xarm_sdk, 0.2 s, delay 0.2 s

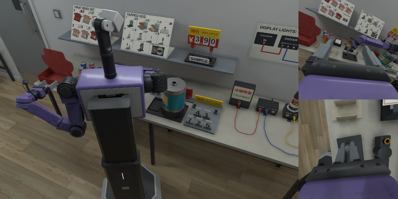R 549 168 876, 15 38 -91, 93 -37 0, 15. L 245 428 1155, 90 -43 -7, -40 -89 20, 94. Base. Camera -895 -188 1977, 75 0 -66, -4 -100 -4
right.set_servo_cartesian([548.9, 168.4, 875.5, 179.9, -24.3, 68.5])
right.set_gripper_position(135)
left.set_servo_cartesian([244.8, 428.0, 1155.3, 108.6, -77.5, 46.6])
left.set_gripper_position(850)
base.move(0.0, 0.0, 0.0)

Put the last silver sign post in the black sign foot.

right.set_servo_cartesian([549.1, 168.2, 874.9, 180.0, -23.8, 68.5])
right.set_gripper_position(289)
left.set_servo_cartesian([244.7, 427.6, 1155.4, 108.6, -77.5, 46.5])
